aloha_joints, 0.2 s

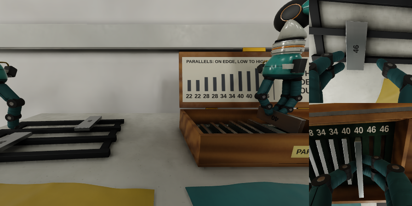R joints 92 74 -68 87 95 -89 123, 544 -334 88, 0 1 -100, 0 -100 -1, 3, tips 0 -13 145, 12 8 146, -12 8 146. L joints 94 90 -79 104 -79 79 -50, 472 362 77, 1 -4 -100, 8 -100 4, 57, tips 0 38 145, 12 -37 146, -12 -37 147. Torso joints 441. Base. Head 0 12. Camera 198 0 183, 98 0 -21, 0 -100 0
[1.647, 1.562, -1.374, 1.814, -1.386, 1.372, -0.879, 0.46, 0.000, 0.038, 0.145, 0.012, -0.037, 0.146, -0.012, -0.037, 0.147, 1.608, 1.299, -1.195, 1.513, 1.666, -1.548, 2.150, 0.03, 0.000, -0.013, 0.145, 0.012, 0.008, 0.146, -0.012, 0.008, 0.146, 0.441, 0.000, 0.000, 0.000, -0.001, 0.211]

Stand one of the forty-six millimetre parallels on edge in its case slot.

[1.639, 1.562, -1.384, 1.817, -1.421, 1.376, -0.874, 0.46, 0.000, 0.037, 0.145, 0.012, -0.036, 0.147, -0.012, -0.036, 0.147, 1.597, 1.298, -1.196, 1.517, 1.662, -1.539, 2.151, 0.00, 0.000, 0.017, 0.127, 0.012, -0.017, 0.132, -0.012, -0.016, 0.133, 0.441, 0.000, 0.000, 0.000, 0.002, 0.212]
